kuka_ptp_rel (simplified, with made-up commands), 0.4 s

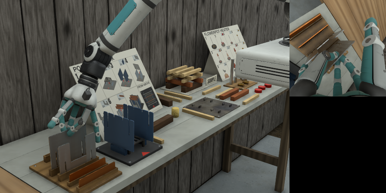R joints -40 62 77 54 32 -8, 532 540 131, -4 53 -85, 100 7 0, 2, tips 0 -7 146, 99 -32 140, 6 7 147, -6 7 147, -100 -32 140. Torso joints 867. Base. Camera -364 1114 596, 67 -67 -32, -71 -70 -1

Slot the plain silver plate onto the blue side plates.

PTP_REL {A1 0.02, A2 -6.88, A3 2.90, A4 -4.65, A5 2.51, A6 5.58}
GRIP(0.0)
SET_index({index_x -3.3, index_y 1.0, index_z 2.2})
SET_middle({middle_x 0.5, middle_y -1.2, middle_z 0.1})
SET_little({little_x 6.1, little_y 2.1, little_z 3.1})
